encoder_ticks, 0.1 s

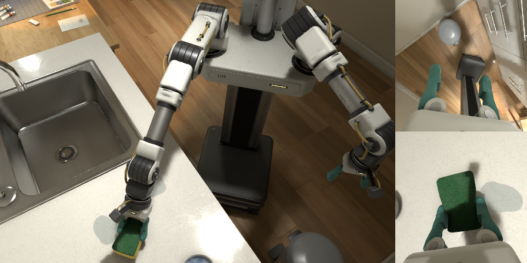R joints 3 72 -7 47 9 27 -6, 729 -247 952, 57 -7 -82, -7 -100 4, 50. L joints -32 51 -68 93 -130 -71 134, 495 289 1064, 0 0 -100, 0 -100 0, 72. Torso joints 728. Camera 982 -21 1828, -58 -12 -81, -23 97 2
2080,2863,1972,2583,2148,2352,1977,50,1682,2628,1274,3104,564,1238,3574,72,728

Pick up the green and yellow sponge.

2052,2899,1899,2528,2146,2380,2092,49,1682,2627,1274,3105,564,1238,3574,72,728
